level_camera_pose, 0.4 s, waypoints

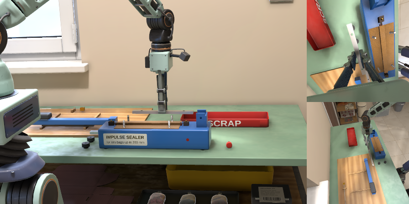R 11 403 1614, -2 100 -1, -18 -1 -98, 15. Base. Camera 504, -1 23 97, 100 5 0
R503601653498600499482499402015 B500500500

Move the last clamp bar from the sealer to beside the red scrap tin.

R510616665499600500482500402009
